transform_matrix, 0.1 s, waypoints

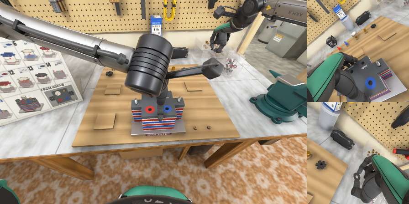R 684 -252 145, 3 0 -100, 99 11 3, 9, tips 17 30 106, 18 63 109, 6 45 65, -10 42 57, -21 41 53. L 367 2 120, 4 -7 -100, -99 -12 -3, 96, tips 14 14 122, 22 -103 125, 4 -103 125, -13 -103 121, -27 -97 106. Base. Head 3 44. Camera 114 4 398, 67 4 -75, 5 -100 0
right matrix: -0.113 0.993 0.032 0.684 0.994 0.113 0.002 -0.252 -0.001 0.032 -0.999 0.145; gripper: 0.009; thumb: 0.017 0.030 0.106; index: 0.018 0.063 0.109; middle: 0.006 0.045 0.065; ring: -0.010 0.042 0.057; little: -0.021 0.041 0.053
left matrix: 0.115 -0.993 0.036 0.367 -0.991 -0.117 -0.069 0.002 0.072 -0.027 -0.997 0.120; gripper: 0.096; thumb: 0.014 0.014 0.122; index: 0.022 -0.103 0.125; middle: 0.004 -0.103 0.125; ring: -0.013 -0.103 0.121; little: -0.027 -0.097 0.106
base: 0.000 0.000 0.000
head: 0.054 0.766

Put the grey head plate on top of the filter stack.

right matrix: -0.113 0.993 0.025 0.684 0.994 0.113 0.002 -0.253 0.000 0.025 -1.000 0.144; gripper: 0.000; thumb: 0.017 0.032 0.104; index: 0.019 0.058 0.106; ring: -0.011 0.042 0.058
left matrix: 0.115 -0.993 0.035 0.366 -0.991 -0.118 -0.067 0.003 0.071 -0.026 -0.997 0.118; thumb: 0.015 0.013 0.123; index: 0.022 -0.106 0.124; middle: 0.004 -0.106 0.125; ring: -0.013 -0.106 0.121; little: -0.028 -0.099 0.106
head: 0.053 0.764
